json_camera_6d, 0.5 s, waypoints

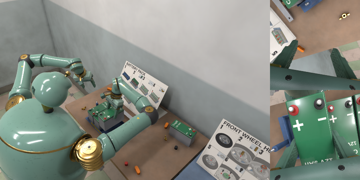R -145 145 1203, -25 86 44, -66 -48 58, 65. L -313 -28 1323, 19 58 79, -98 7 18, 69. Base. Camera 1800, 2 -78 -62
{"right": {"position": [-0.145, 0.145, 1.203], "rotation": [-0.709, 0.142, -0.690, -0.659, -0.481, 0.578], "gripper": 0.065}, "left": {"position": [-0.313, -0.028, 1.323], "rotation": [-0.045, 0.808, -0.587, -0.982, 0.073, 0.177], "gripper": 0.069}, "base": [0.000, 0.000, 0.000]}

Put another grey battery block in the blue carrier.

{"right": {"position": [-0.145, 0.170, 1.223], "rotation": [-0.702, 0.138, -0.699, -0.666, -0.477, 0.574], "gripper": 0.055}, "left": {"position": [-0.314, -0.028, 1.321], "rotation": [-0.045, 0.809, -0.586, -0.981, 0.073, 0.177], "gripper": 0.069}, "base": [0.000, 0.000, 0.000]}
